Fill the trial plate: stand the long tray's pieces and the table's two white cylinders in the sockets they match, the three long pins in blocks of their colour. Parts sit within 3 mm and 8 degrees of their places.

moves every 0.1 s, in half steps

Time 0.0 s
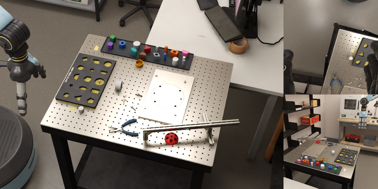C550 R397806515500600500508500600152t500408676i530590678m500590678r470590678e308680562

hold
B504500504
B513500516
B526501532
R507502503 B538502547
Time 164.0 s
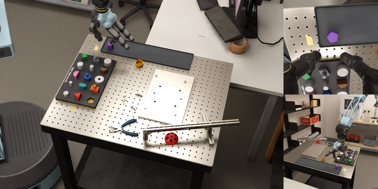C550 R460852638504600498593496462040t500468676i530623658m500530678r470624657e397696589

R527532550500508500500
R513530524500506500500
hold
hold
hold
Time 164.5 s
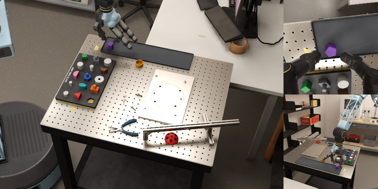C550 R462857643504600498591496459040t500467676i530623659m500530678r470624657e404700593

R500500500
hold
hold
R500512500
R500524500502500500500
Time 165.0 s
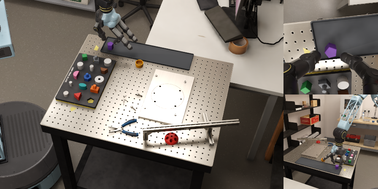C550 R462858643504600498591496459040t500467676i530623659m500530678r470624657e404701593

R500532500
R500528500t500502500i500502498m500498500
R500522500t500505500m500494500
R500518500t500505500
Rt500505500m500494500
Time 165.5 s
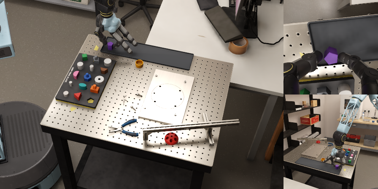C550 R463865643504600499591496459031t500471676i530622659m500525678r470624657e408704594

Rt500505500m500494500
Rt500505500m500494500
Rt500501500m500498500
Rt500503499i500501499m500494498r500497502
Rt500504498i500497502m500493497r500493506
Rt500506498i500495504m500492497r500492506
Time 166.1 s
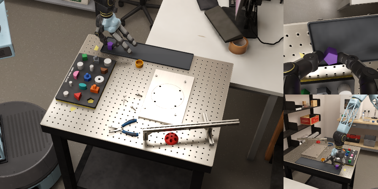C550 R463864643504600499591496459025t500474676i530620661m500522678r470621660e409704594

R500494500i500496503r500492506
R500484500t500505499i500499501r500492506
R500468500r500493505e481486488
R498452500i500502499r500493505e472478483
R498440488500514500500e458468486
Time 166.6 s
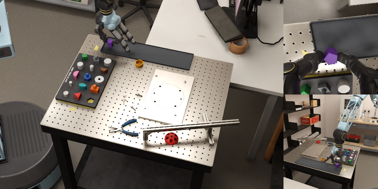C550 R463859643504600499591496459025t500474676i530614666m500522678r470610668e405701593

R494434473500536500500r500496502
R489446447500558502500
R485468419500572502500i500499501
R481488400500578502500e457472489
R480498394500578500500e462478485
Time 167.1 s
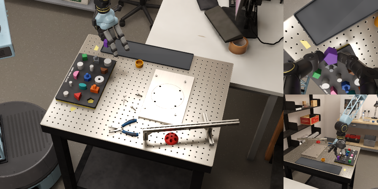C550 R460848628503600498561496421025t500474676i530614666m500522678r470605671e392692591

R479498392500578500500e465482487
R479500392500580500500e469484490
R482498393500580500500e471486490
R480500394498578500500e477490488
R479500392498578500500
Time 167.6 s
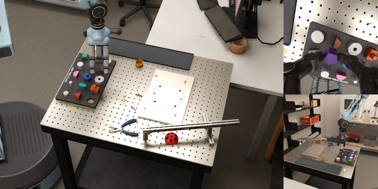C550 R455848601501600497495497400025t500474676i530613667m500522678r470606670e384688588

R480500394498578500500
R480500394500578500500
R480500394498578500500
R479498392498578500500e490500480
R480498394498578500500e493502477
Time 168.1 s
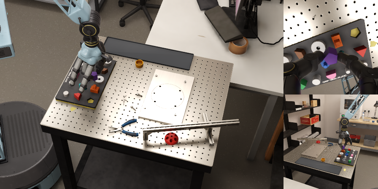C550 R450848577498600497438497422025t500474676i530613667m500522678r470606670e380687584

R481504400498574500500e499506476
R484514415498564500500e510510481
R488530443498546500500
R494546473
R501550494
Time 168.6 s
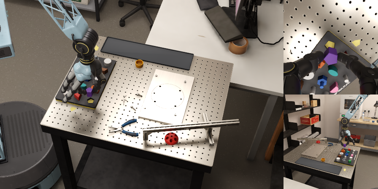C550 R446853556497600498406497466025t500474676i530613667m500522678r470606670e384690578

R500542502
R500524500
R498510500
hold
hold
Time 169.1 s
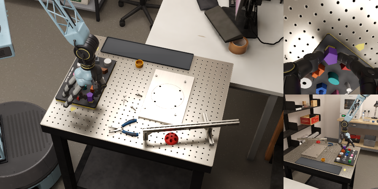C550 R446859556497600498406496465025t500474676i530613667m500522678r470606670e388693577

R500504500502502498500
R500512500
R500516500
R500514502
R500514500
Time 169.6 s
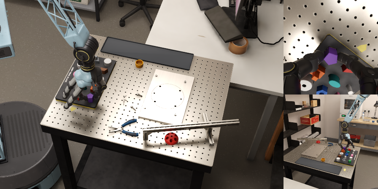C550 R446862556498600498406497466025t500474676i530613667m500522678r470606670e389694576

R500514500
hold
R500502500
hold
hold
